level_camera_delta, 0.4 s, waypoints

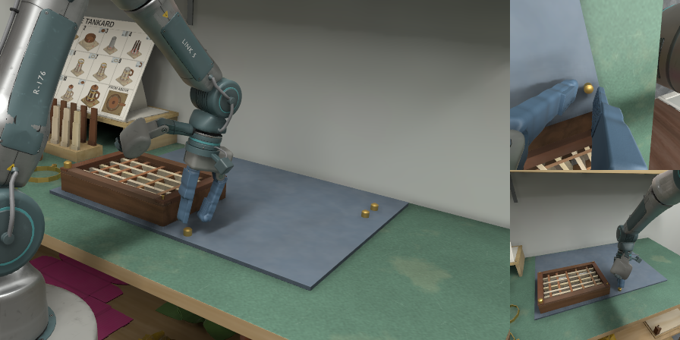R -111 453 1036, -20 98 -10, -87 -22 -43, 29. Base. Camera 506, 2 32 95, 100 -6 0

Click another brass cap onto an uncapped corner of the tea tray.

R496530500500500500493 B500500500
